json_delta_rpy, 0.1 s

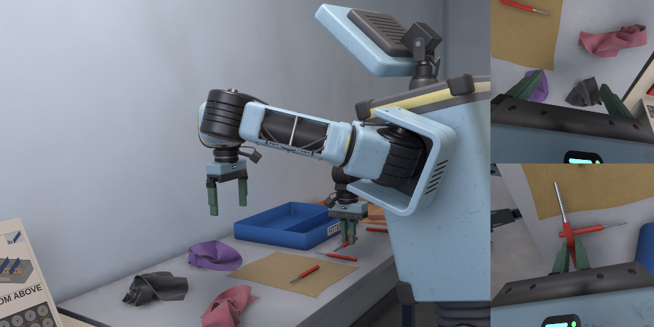R 335 -178 62, 0 0 -100, 100 1 0, 13. L 492 197 231, 0 0 -100, 0 100 0, 110. Base. Camera -379 1241 534, 61 -78 -14, -79 -61 -5

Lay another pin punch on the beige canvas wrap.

{"right": {"position": {"x": 3.8, "y": 20.7, "z": 0.3}, "grip": 0.00}}
